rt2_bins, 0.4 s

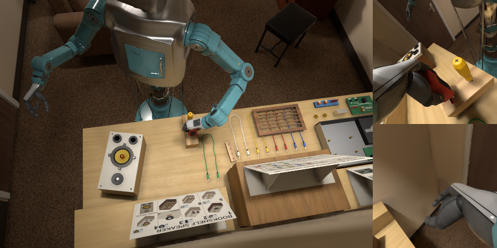R 498 -391 1127, 55 54 -64, 70 -71 0, 20, tips 15 22 124, 16 71 125, 6 43 74. L 308 309 974, -4 -3 -100, -35 94 -1, 37, tips 11 -20 124, 24 -72 126, 6 -72 126. Base. Camera 805 370 2238, -38 -7 -92, -28 96 4

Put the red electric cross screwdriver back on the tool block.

0 128 128 128 128 128 128 202 128 128 128 128 128 128 128 128 128 128 128 128 128 128 128 129 128 137 129 128 121 128 128 120 129 128 128 128
